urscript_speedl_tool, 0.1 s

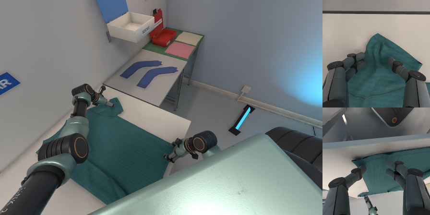R 45 652 192, -50 86 10, -42 -14 -90, 44, tips 0 -31 145, 12 30 146, -12 30 147. L -352 655 508, 11 90 42, 90 9 -43, 51, tips 0 35 145, 12 -34 147, -12 -34 147. Base. Head -22 54. Camera 1486, 0 81 59, 100 0 0

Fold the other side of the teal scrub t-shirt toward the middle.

speedl(in_tool([0.003, -0.011, -0.004, 0.14, 0.01, -0.09]), a=5) # right
rq_move(152) # right
set_thumb([0.000, -0.012, 0.000]) # right
set_index([0.000, 0.010, 0.000]) # right
set_middle([0.000, 0.010, 0.000]) # right
speedl(in_tool([0.000, -0.002, 0.006, -0.11, -0.06, -0.05]), a=5) # left
rq_move(134) # left
set_thumb([0.000, 0.021, 0.000]) # left
set_index([0.000, -0.024, 0.000]) # left
set_middle([0.000, -0.031, 0.000]) # left
set_base([0.000, 0.000, 0.00])
set_head([0.00, 0.00])
